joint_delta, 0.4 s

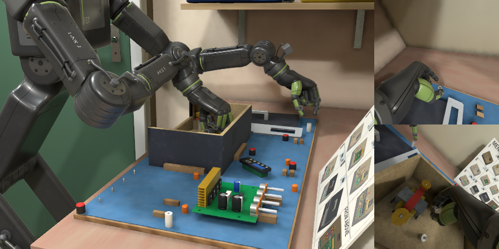R joints 42 26 -72 112 11 -92 79, 438 -57 45, 1 0 -100, 99 -11 1, 17, tips 15 31 124, 24 63 125, 6 63 126, -10 41 61, -22 40 55. L joints 44 8 -25 62 10 -57 58, 694 136 70, 22 -39 -89, -88 -48 0, 13, tips 15 -27 124, 15 -67 125, 7 -43 74, -10 -40 66, -21 -39 60. Torso joints 444. Base. Camera 532 -1081 390, -16 94 -29, 99 16 -1

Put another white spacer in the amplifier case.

R534506517540538447494499t500500500i500499500m500500500r500500503l501498504 L498494503480493520507500t500499500i500501500m500500500r500500500l500500500 B500500500
